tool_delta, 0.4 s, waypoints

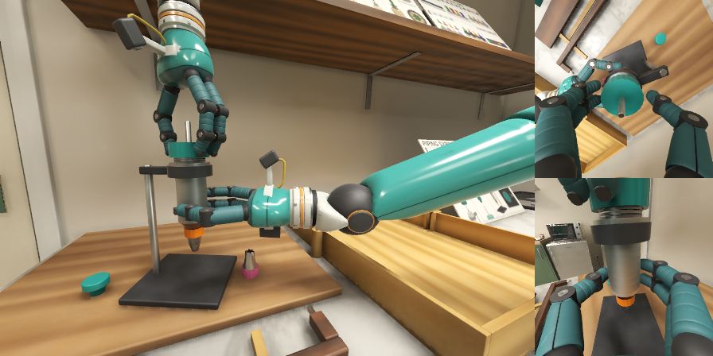R -112 83 284, -99 1 11, 11 0 99, 38, tips 0 -28 146, 12 28 146, -12 28 147. L -120 -9 285, -1 100 -3, -87 1 50, 63, tips 0 40 145, 12 -39 147, -12 -40 147. Base. Head -10 8. Camera 224, 0 14 99, 100 0 0

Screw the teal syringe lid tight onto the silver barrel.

R500500500500500500485t500513497i500491498m500491498 L500499500504501400501t500499500i500500500m500499500 B500500500 E500500
